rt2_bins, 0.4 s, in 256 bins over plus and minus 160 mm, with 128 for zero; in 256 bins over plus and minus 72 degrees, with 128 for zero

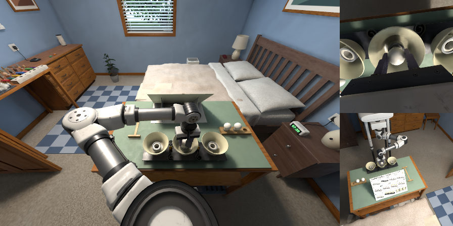R 565 -83 124, 0 0 -100, -13 99 0, 43. Base. Head 0 45. Camera 251 0 660, 71 0 -71, 0 -100 0

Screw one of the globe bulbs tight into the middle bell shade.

0 128 127 128 128 128 75 170 128 128 128 128 128
